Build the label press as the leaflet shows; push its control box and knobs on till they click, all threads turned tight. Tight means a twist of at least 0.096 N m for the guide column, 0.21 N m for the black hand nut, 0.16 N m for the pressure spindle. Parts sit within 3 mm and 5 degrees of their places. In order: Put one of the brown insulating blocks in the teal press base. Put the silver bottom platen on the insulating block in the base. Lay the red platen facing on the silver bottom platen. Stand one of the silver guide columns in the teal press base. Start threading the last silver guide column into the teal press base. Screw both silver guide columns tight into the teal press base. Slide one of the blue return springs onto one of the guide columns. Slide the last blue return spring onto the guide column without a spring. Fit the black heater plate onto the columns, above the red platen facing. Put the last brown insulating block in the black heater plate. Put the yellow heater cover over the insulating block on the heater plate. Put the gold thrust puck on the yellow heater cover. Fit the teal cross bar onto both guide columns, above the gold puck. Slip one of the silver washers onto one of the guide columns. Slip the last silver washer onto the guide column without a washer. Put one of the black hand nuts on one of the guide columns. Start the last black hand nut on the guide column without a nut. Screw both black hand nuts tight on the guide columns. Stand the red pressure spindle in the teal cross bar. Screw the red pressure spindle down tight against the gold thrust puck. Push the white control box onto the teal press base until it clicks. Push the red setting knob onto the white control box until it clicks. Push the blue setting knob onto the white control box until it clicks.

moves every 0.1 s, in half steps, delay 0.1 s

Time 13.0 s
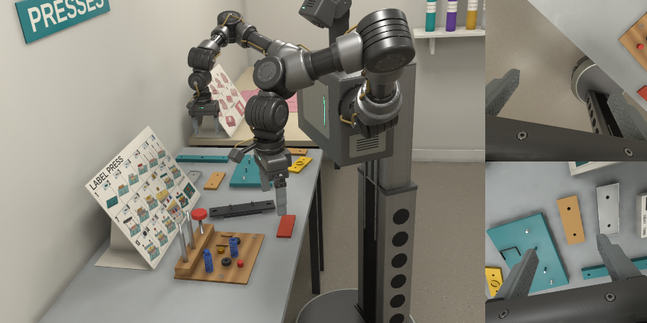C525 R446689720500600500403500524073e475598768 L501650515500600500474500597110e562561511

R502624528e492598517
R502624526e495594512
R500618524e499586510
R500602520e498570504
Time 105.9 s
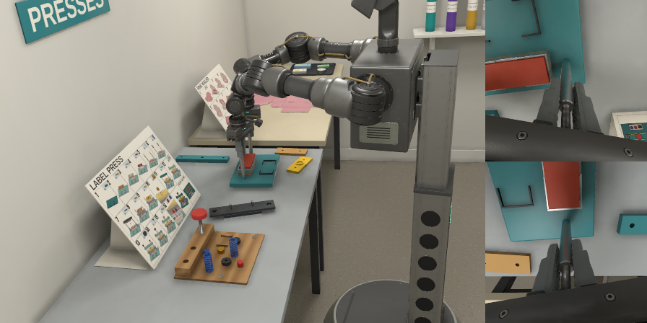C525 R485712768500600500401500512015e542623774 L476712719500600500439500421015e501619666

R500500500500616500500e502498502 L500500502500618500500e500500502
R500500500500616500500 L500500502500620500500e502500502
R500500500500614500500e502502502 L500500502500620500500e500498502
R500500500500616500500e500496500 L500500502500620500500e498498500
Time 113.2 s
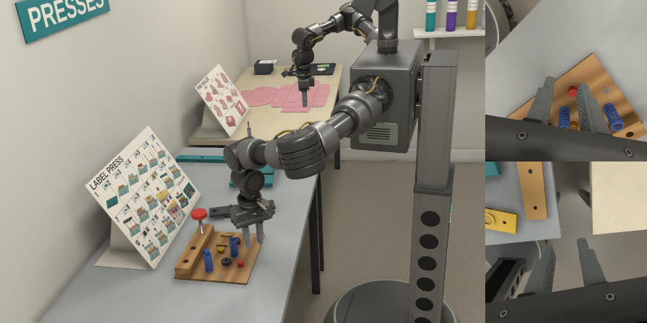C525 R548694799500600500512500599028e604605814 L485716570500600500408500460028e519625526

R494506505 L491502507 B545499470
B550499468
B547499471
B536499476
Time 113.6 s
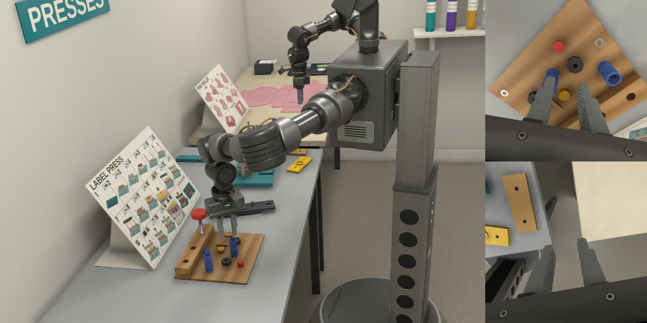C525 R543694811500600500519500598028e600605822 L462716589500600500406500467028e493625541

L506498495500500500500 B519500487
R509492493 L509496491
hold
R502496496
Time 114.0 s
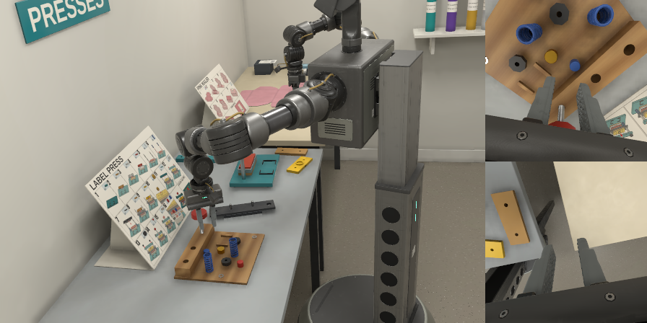C525 R541694819500600500524500597028e598605827 L450716600501600499404500471028e478625551

hold
hold
hold
L502500500
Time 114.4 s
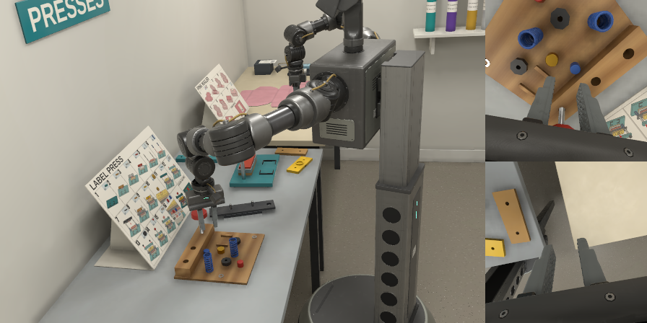C525 R542694818500600500524500597028e598605827 L451716599500600500404500471028e479625551

hold
hold
hold
L499498492506500503510
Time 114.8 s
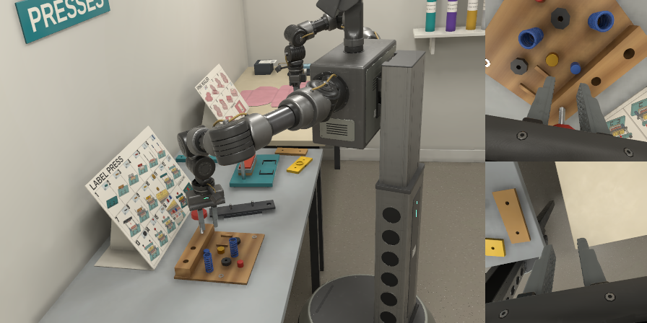C525 R542694818500600500524500597028e598605827 L451716599500600500404500471028e479625551

L498496480516500505500
L498494458531500509500
L495492439543500512500e629554419
L494490429549502514500e641552430
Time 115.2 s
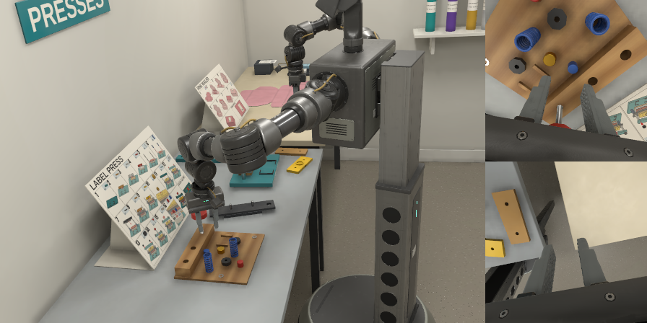C525 R541694818500600500524500597028e598605827 L450715595497599511404500471038e489630543

L492490431547502514500e621540452
L492504449539500513500e583536473
L495522463527500508500e547524488
L496530480514500505500
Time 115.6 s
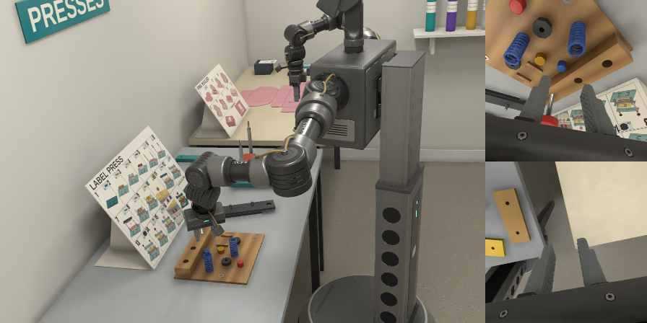C525 R542693818500600500524500597028e598605827 L449714582488590542404500472038e513639532

L499528492
L500516500
L502504502500500500500
hold
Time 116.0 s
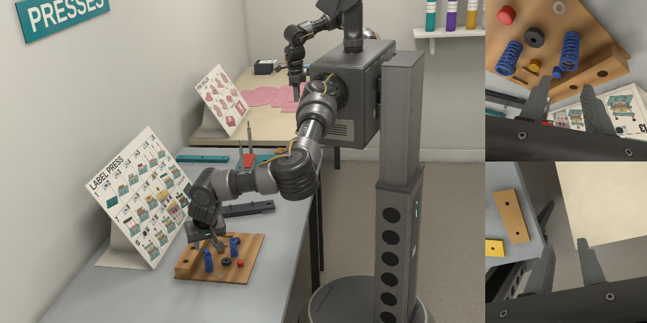C525 R541694818500600500524500597028e598605827 L448719579486587548404500472038e516641532

hold
hold
hold
L500502500
hold
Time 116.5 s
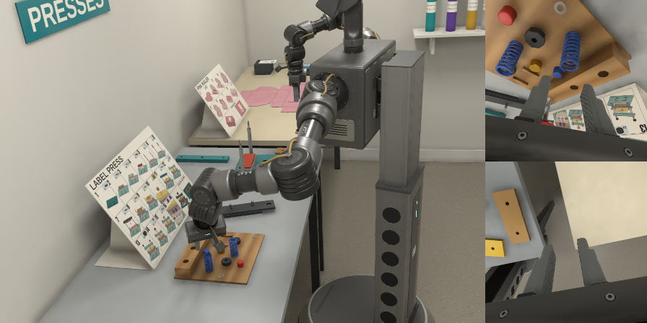C525 R542694818500600500524500597028e598605827 L449719579486587548404500472038e516641532

hold
L498500500
hold
hold
L502512500
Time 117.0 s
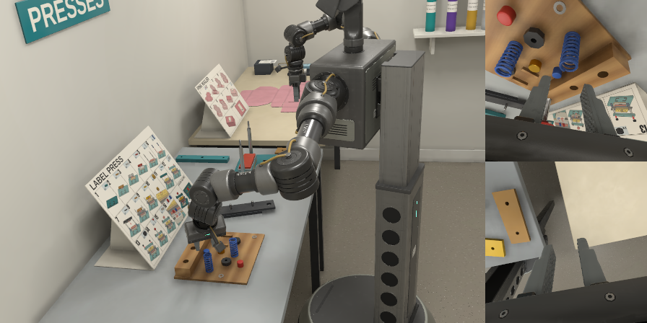C525 R542694818500600500524500597028e598605827 L448720579486587548404500472038e515641532

L502524500
L502538498
L500546498
L500542500
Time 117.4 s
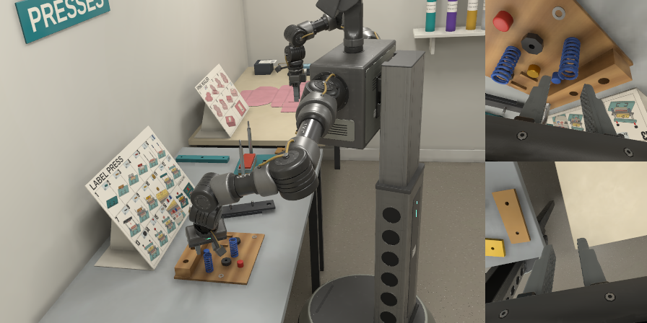C525 R542694818500600500524500597028e598605827 L449724579486587548404500472038e514641532

L500528500e490492503
L502514500e494492501
hold
hold
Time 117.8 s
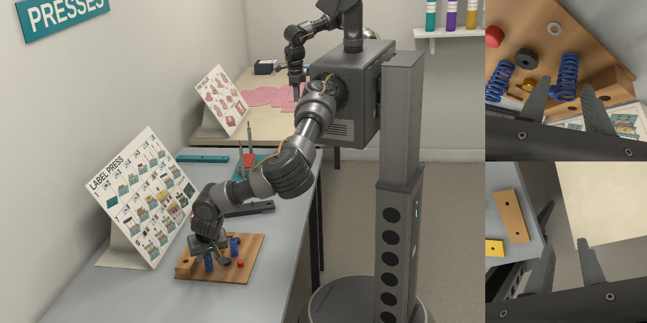C525 R541694818500600500524500597028e598605827 L449731579486587548404500472038e512640533

hold
L498500500500500500462
hold
hold
hold
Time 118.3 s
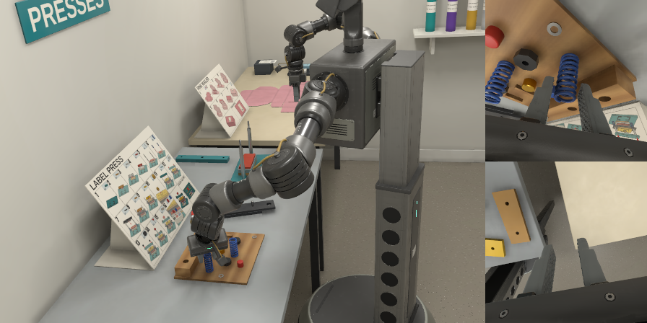C525 R542694818500600500524500597028e598605827 L449731579486587548404500472025e512640533

hold
hold
L500486500e502490498
L502470504e504484496
L506452523
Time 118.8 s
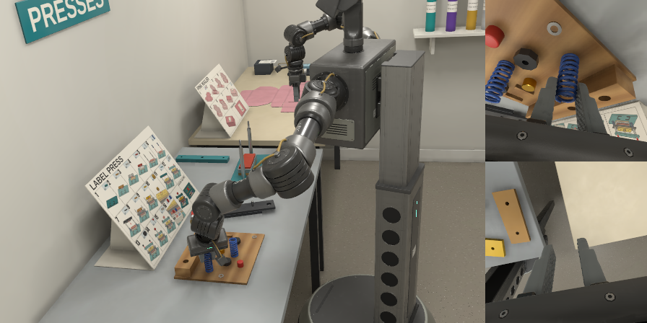C525 R542694818500600500524500597028e598605827 L449731579486587548404500472024e512639533

L510440547
L515444580
L521454606
L524458622502498500500e469496509
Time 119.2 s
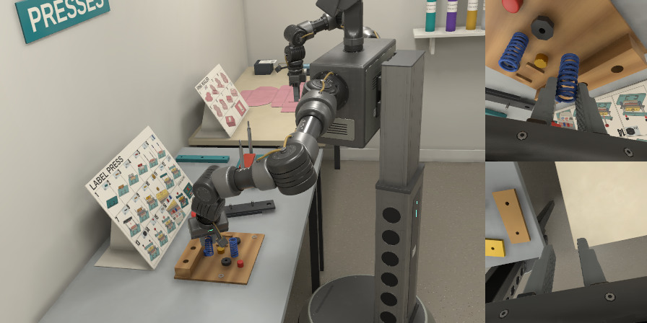C525 R542694818500600500524500597028e598604827 L450719588486587548404500472024e513637532

L522458622e454496516
L524458622e438490525
L524458622500500500500
L524458622
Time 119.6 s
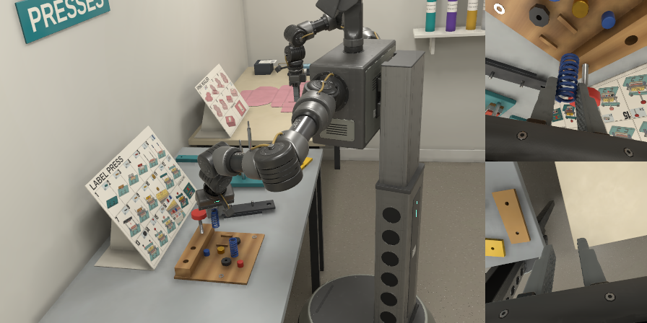C525 R542694818500600500524500597028e598605827 L455711614485587548404500471024e504635535

L522458622
L524458622502498500500
L524458622
L524460620e388438617
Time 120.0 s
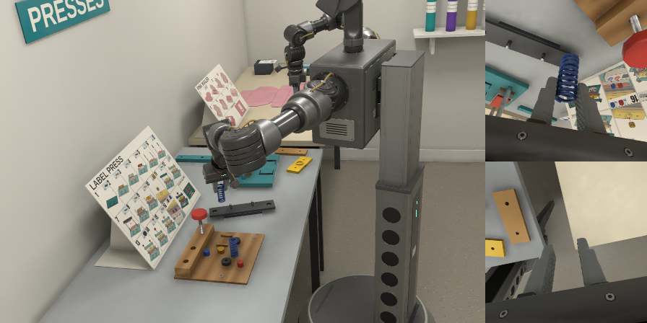C525 R542694818500600500524500597028e598605827 L460702639485587547405499470024e483627548

L524458622500498498500e392434637
L524456622e407430649
L524458622e426432658
L524458620e446432658
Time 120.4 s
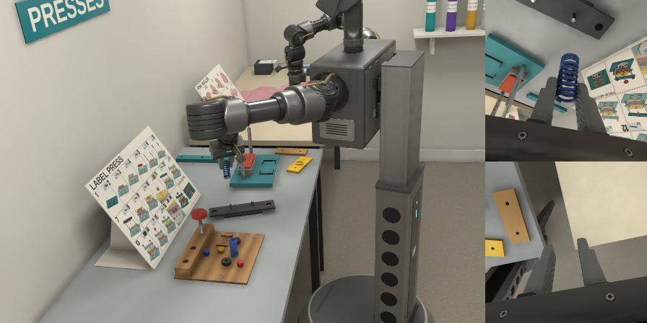C525 R541694818500600500524500597028e598605827 L465693665485587547405500469024e460614575

L524458622502498500500e466434664
L524458622
L524458620
L524460622
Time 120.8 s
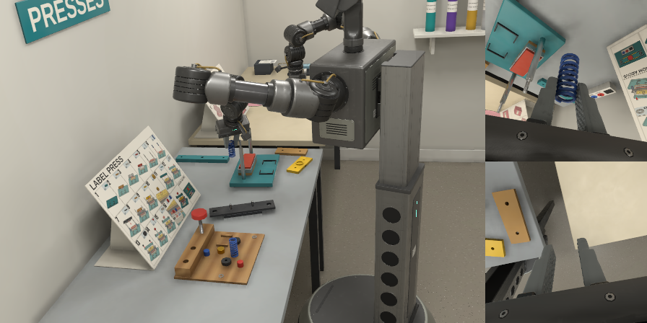C525 R542694818500600500524500597028e598605827 L469685691484587547405500468024e452600608

L524462622500498500500e521452632
L524466622e529460627
L524472622e534474619
L523480624e536488614
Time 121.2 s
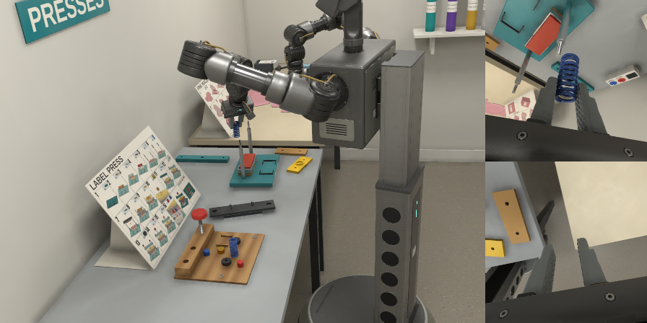C525 R541694818500600500524500597028e598605827 L474677717484587547406500467024e456591637

L523486626502498500500
L525494629
L525498629
L523500624
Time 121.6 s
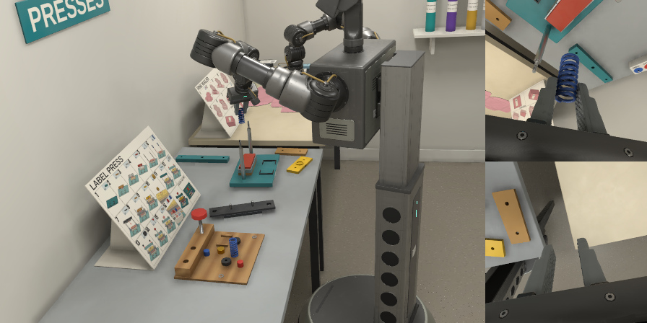C525 R542694818500600500524500597028e598605827 L479674740484587547406500466024e464590661

L520504614
L515522586502498500500e546524574
L508542553e530532553
L502556522e507542531
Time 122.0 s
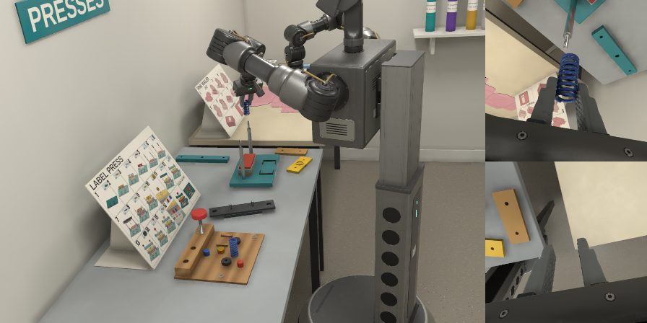C525 R542694818500600500524500597028e598605827 L484676767483587547406500466024e475594680

L497562506
L496552498
L498538498
L500518498
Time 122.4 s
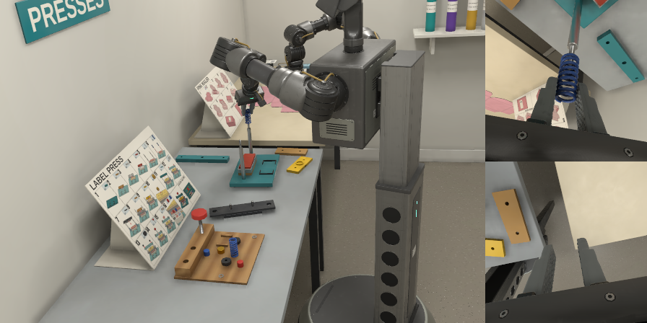C525 R542694818500600500524500597028e598605827 L484687770483587547406501465024e475603685

L500506498
L500500498
hold
hold
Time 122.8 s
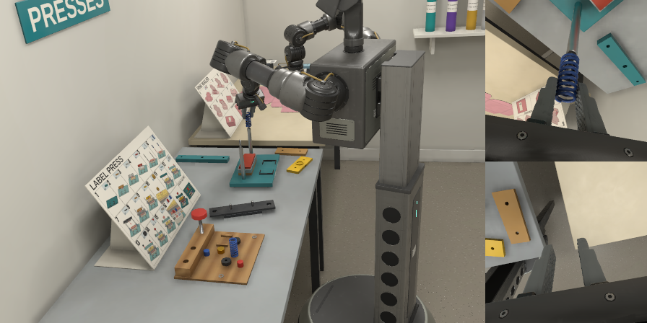C525 R542694818500600500524500597028e598605827 L484690770483586547406501466024e475605685

hold
L500500500
L500504498498500502500
L500508498
L500510500
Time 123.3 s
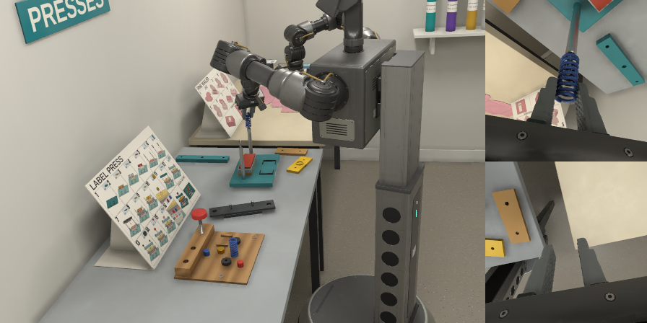C525 R542694818500600500524500597028e598605827 L484691770483587547406500466024e475605685

L500508500
L500508498
L500508498
L500510500
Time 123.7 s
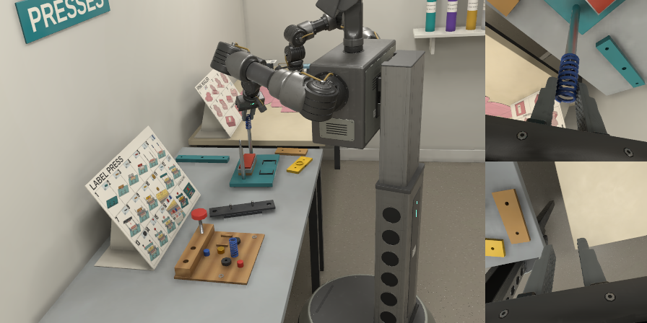C525 R542694818500600500524500597028e598605827 L484693770482587546406499466024e475606686

L500510500
L500510498
L500506498
hold
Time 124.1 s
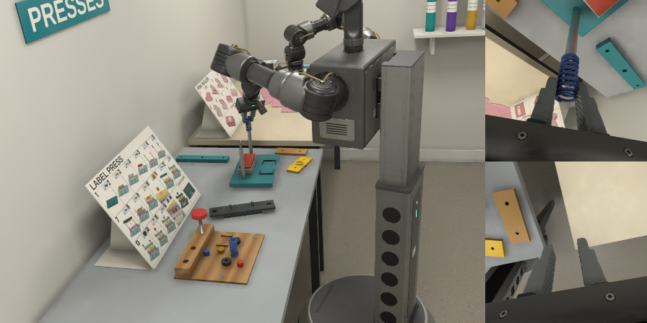C525 R542694818500600500524500597028e598605827 L484695770483587546406500466024e475608686

hold
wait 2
L500512500
L500528500
L500542500
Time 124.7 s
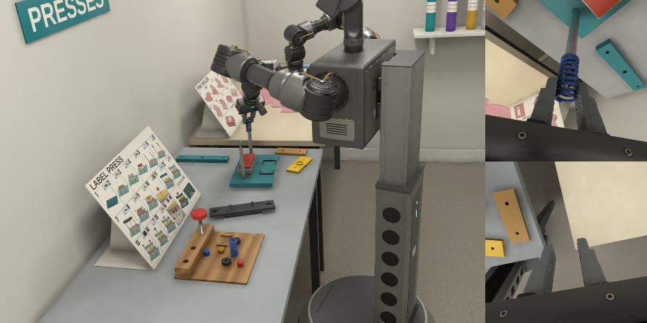C525 R542694818500600500524500597028e598605827 L484697770483587546406500466024e475608686

L500550500
L500556500
L500556498
L500556498
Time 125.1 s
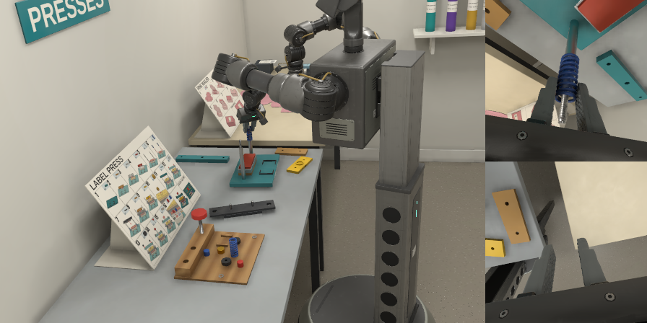C525 R542694818500600500524500597028e598605827 L484708770483587546406499466024e474616688

L500554500
L500556500e506534504
L500554500e505538506
L500546500e498542500
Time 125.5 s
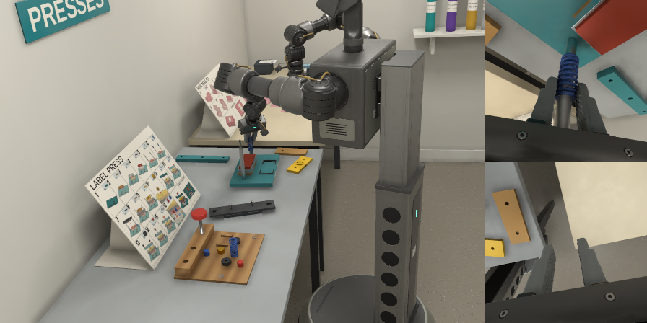C525 R542694818500600500524500597028e598605827 L484719770483587546406500466024e475625689

L500538498e495548494
L500526498
L500518498
L500506500
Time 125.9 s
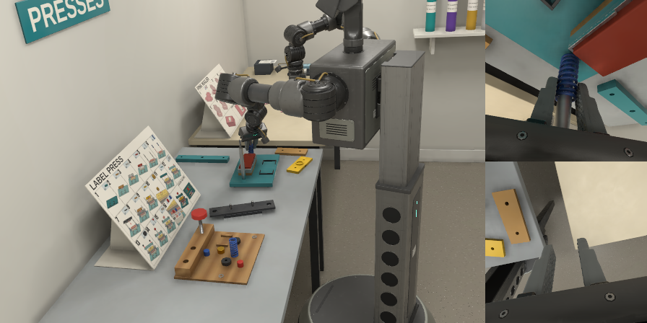C525 R541694818500600500524500597028e598605827 L484727770483587547406500466024e475633689

hold
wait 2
L500502500500500500514
hold
hold
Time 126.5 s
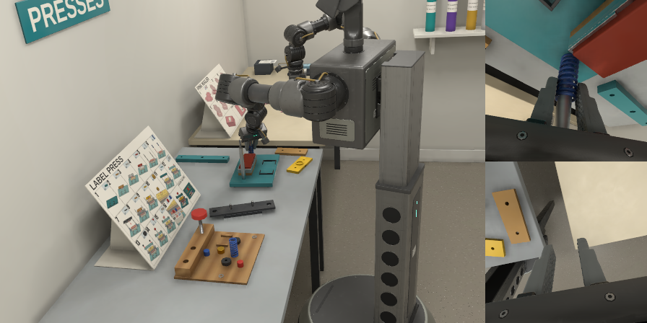C525 R542694818500600500524500597028e598605827 L484727770482587547406500465024e475634689

hold
L500492500
L500480498
L500460498
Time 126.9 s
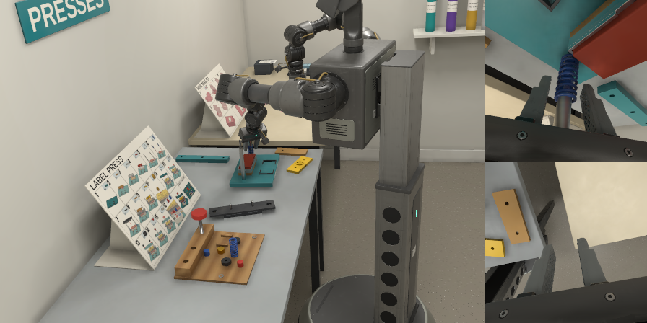C525 R542694818500600500524500597028e598605827 L484727770482587547406499465038e475634689

L500442500
L500428502
L500426500
L500424500
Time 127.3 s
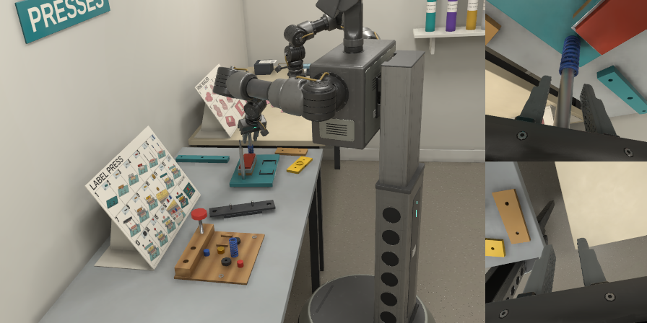C525 R542694818500600500524500597028e598605827 L484716770482587547406500465038e473626688

L500424498
L500424500
L500426500
L497424488e498440482
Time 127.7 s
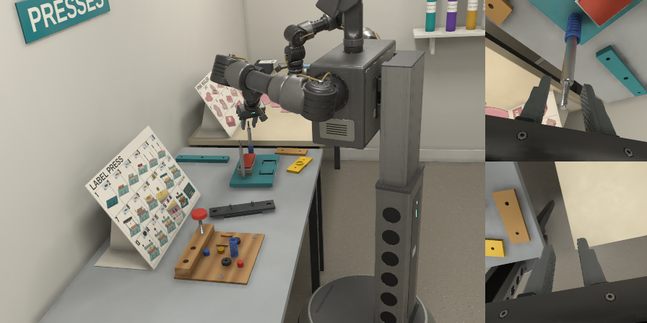C525 R542694818500600500524500597028e598605827 L484700770482587547406500465038e473615686

L493424465
L488438431
L483478398500502498500
L477504376
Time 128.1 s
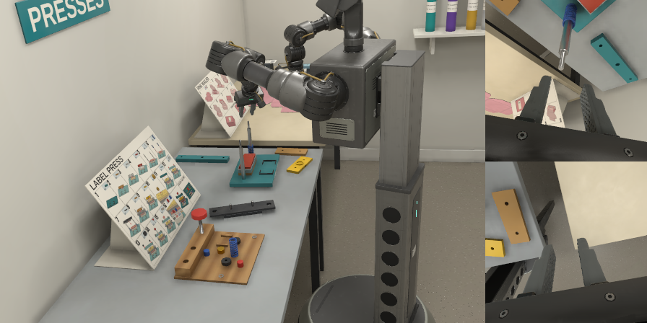C525 R542694818500600500524500597028e598605827 L483685763482587547406499465038e470603679

L473516369e442498399
L475518369498502500500e449498395
L477518370e453502390
L479518370500502500500e460508384
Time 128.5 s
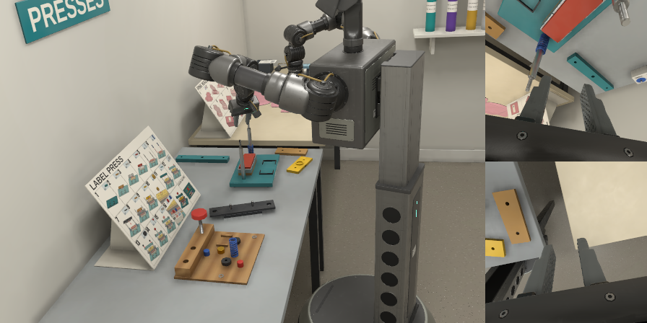C525 R541694818500600500524500597028e598605827 L478687736483587547406500467038e458601658

L477518370e464514377
L475520369e471522369
L475520369498502498500e482524360
L477518370
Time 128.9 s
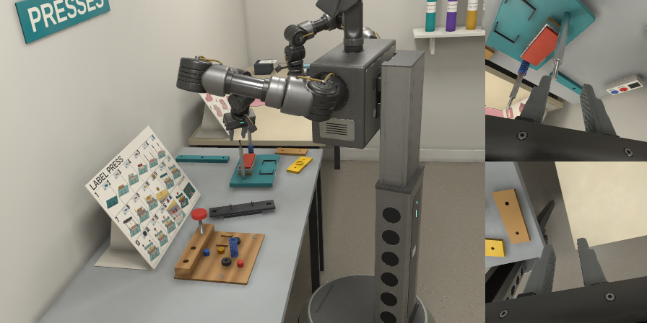C525 R542694818500600500524500597028e598605827 L473690710483586548405500467038e450604632

L479514370
L479516372500502500500
L477518372
L477518372e561542331
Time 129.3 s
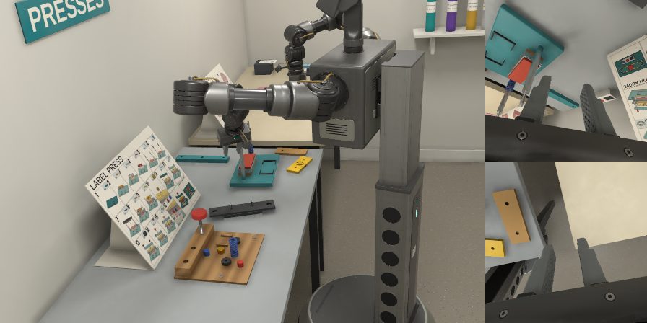C525 R542694818500600500524500597028e598605827 L469693682485586548405500469038e451612598

L479518370498502500500e580542336
L487520372e598546346
L493524373e613550357
L497528371500502500500
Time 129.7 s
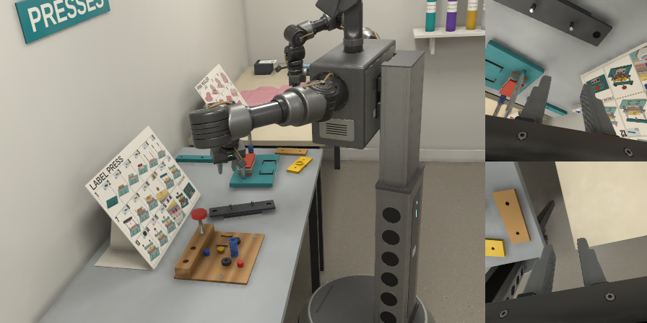C525 R542694818500600500524500597028e598605827 L465697655485587548405500470038e468621563

L503530372
L507534372
L509534372e643546426
L511534374500502500500e633542447
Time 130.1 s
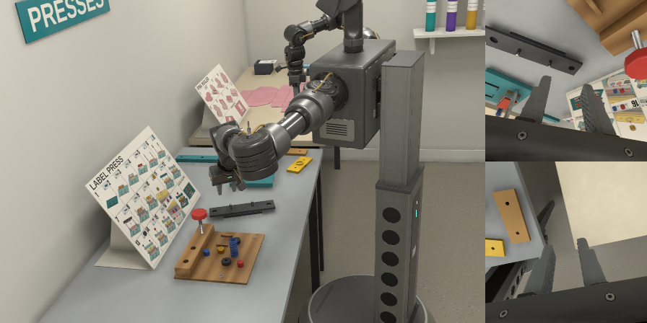C525 R542694818500600500524500597028e598605827 L465704628486587548404501471038e496632539

L511534374e622534462
L509536390e596520476
L507544416e563512487
L504546448e528510496
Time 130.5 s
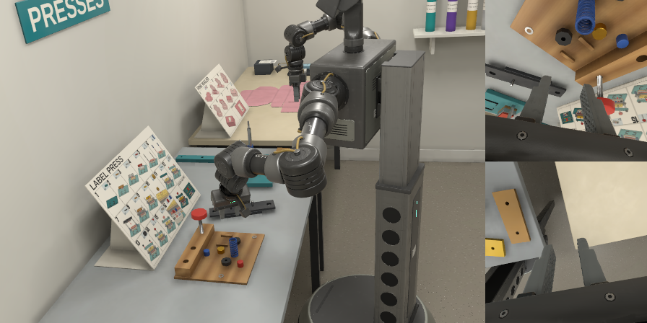C525 R542694818500600500524500597028e598605827 L467711603486586549404501472038e522639530

L500542476
L498526496
L500512500
hold
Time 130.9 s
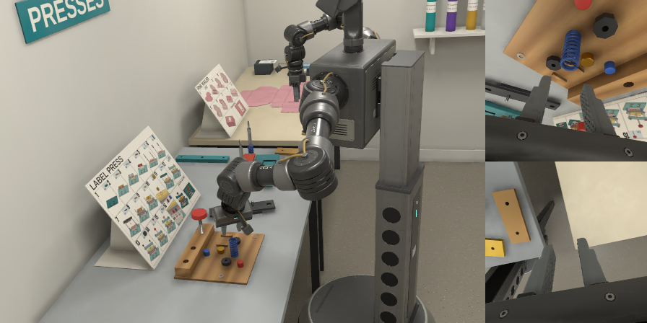C525 R542694818500600500524500597028e598605827 L468719596487586549404501472038e526641529

hold
hold
L500512502
L500526502498502502500
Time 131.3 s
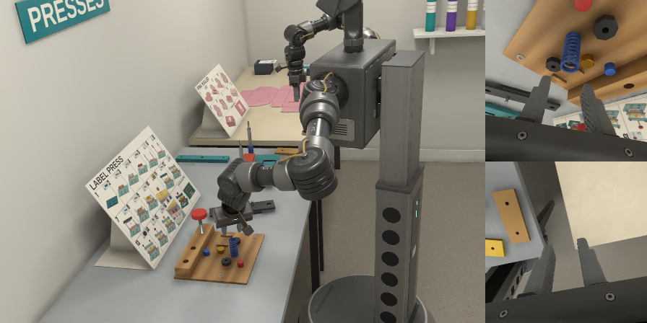C525 R542694818500600500524500597028e598605827 L468719596486586548404501472038e526641529

L500540500
L500546500
L500540500e490510503
L500528500e492510503
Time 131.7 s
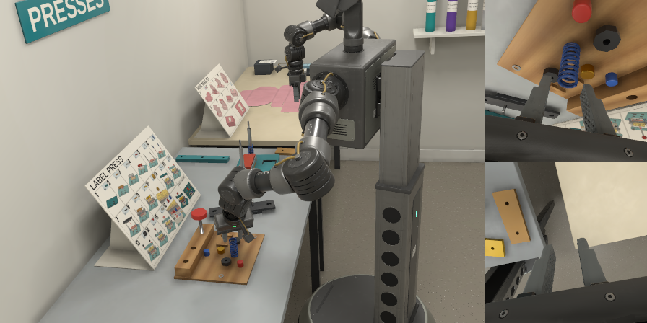C525 R542694818500600500524500597028e598605827 L468726596486587548404500473038e523641530

L500514498e496504502
Le500500500
hold
hold
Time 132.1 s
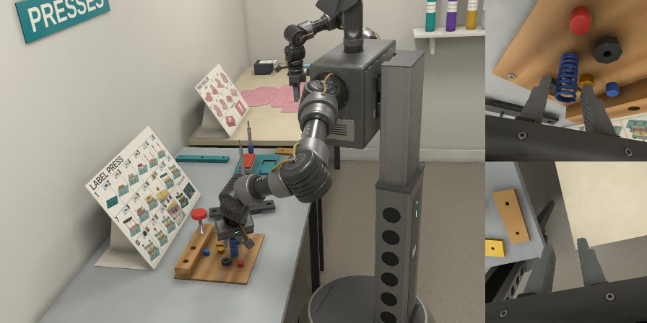C525 R542694818500600500524500597028e598605827 L468731596486587548404500473038e522642530

L500500500500498500462
hold
L500500500500500500500
hold
